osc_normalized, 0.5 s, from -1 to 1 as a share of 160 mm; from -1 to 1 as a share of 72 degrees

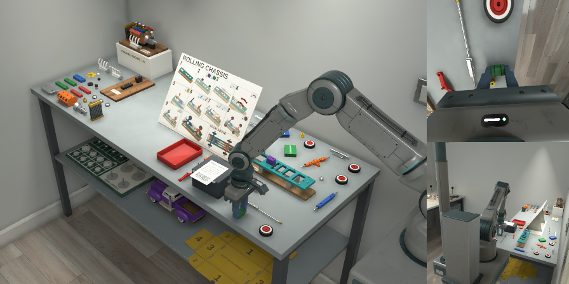R 610 128 15, 0 0 -100, -11 99 0, 29. Base. Camera -196 1053 1134, 58 -58 -57, -71 -71 0

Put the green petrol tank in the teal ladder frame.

[-0.028, -0.084, 0.168, -0.001, 0.000, -0.073, 0.58, 0.000, 0.000, 0.000]
